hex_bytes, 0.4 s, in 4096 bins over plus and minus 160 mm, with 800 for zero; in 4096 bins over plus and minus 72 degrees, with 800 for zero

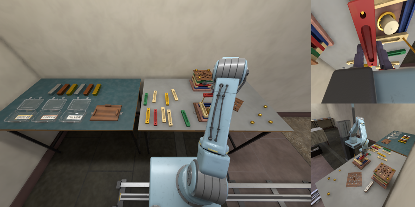R 449 553 595, 4 100 4, -1 4 -100, 27. Base. Camera 712, 0 75 66, 100 0 0

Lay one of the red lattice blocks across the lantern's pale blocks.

8028028507E57E4802C2D800800800
